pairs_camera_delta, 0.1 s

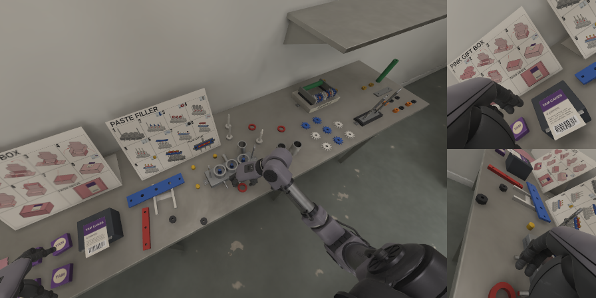R 86 152 757, 0 53 85, -100 -4 2, 50, tips 15 14 124, 23 79 125, 5 79 125, -11 40 66, -27 38 59. L -456 327 456, 0 53 85, 56 70 -44, 96, tips 15 12 123, 26 -105 124, 5 -106 125, -16 -106 122, -40 -102 103. Base. Head -34 58. Camera 776, 0 -53 -85

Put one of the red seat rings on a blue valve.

R: position x=+0 y=+2 z=+4 grip=+1 thumb thumb_x=+0 thumb_y=+0 thumb_z=+0 index index_x=+0 index_y=+0 index_z=+0 middle middle_x=+0 middle_y=+0 middle_z=+0 ring ring_x=+0 ring_y=+0 ring_z=-1 little little_x=+0 little_y=+0 little_z=+0
